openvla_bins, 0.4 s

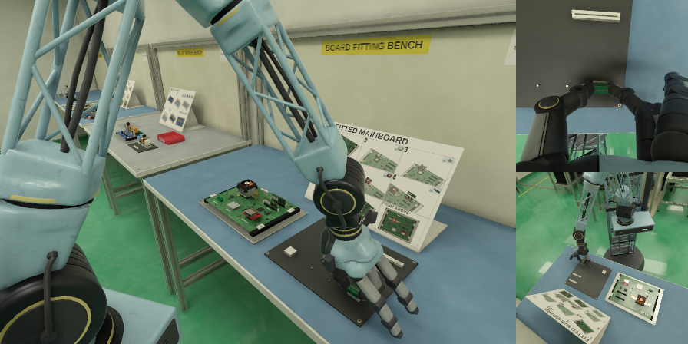R 211 253 615, 26 82 50, 62 25 -74, 20, tips 0 -24 175, 30 108 170, 0 20 177, -30 108 170. Base. Camera 527, -5 -91 -41

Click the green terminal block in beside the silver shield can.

127 114 122 128 128 128 10 128 128 128 128 125 130 128 128 128 128 124 130 128 128 128
